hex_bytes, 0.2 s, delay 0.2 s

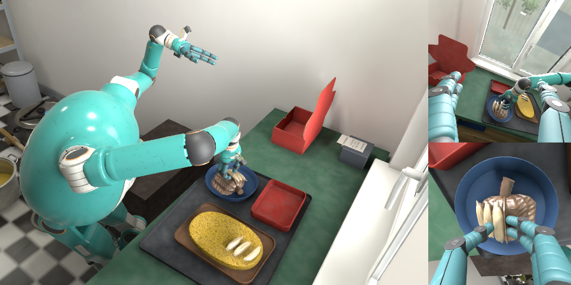R 119 920 990, 11 99 10, -76 15 -63, 20, tips 0 -18 145, 12 19 146, -12 19 147. L -3 576 1246, 82 18 -54, -46 -34 -82, 126, tips 0 75 145, 12 -74 147, -12 -74 147. Base. Camera 986, 4 62 79, 100 -6 0

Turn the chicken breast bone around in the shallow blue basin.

8127F38038118439B6F66800800800800800800800800800800800800800800800000800800800800800800800800800800800800
